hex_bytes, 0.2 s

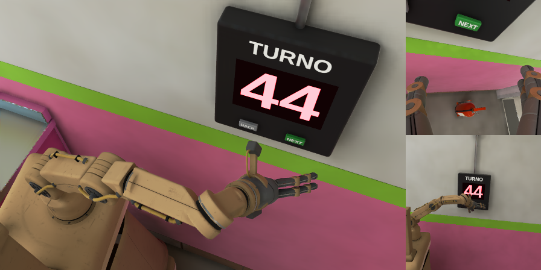R 144 703 360, 61 56 56, 79 -47 -39, 106, tips 0 -63 122, 10 63 123, -10 63 123. Camera 1978, -1 84 55, 100 1 0

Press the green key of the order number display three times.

done
